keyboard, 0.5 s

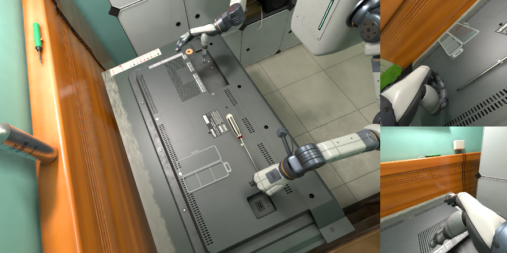R -100 706 641, -45 66 -60, -88 -23 41, 96, tips 15 -12 123, 21 106 124, 4 106 125, -13 107 122, -28 104 102. L 133 821 147, 2 100 -1, 94 -2 35, 0, tips 18 -37 106, 19 -54 108, 7 -45 64, -10 -41 58, -21 -41 52. Camera 917, -13 90 41, 99 15 0

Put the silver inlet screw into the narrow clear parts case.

L> a9 r17
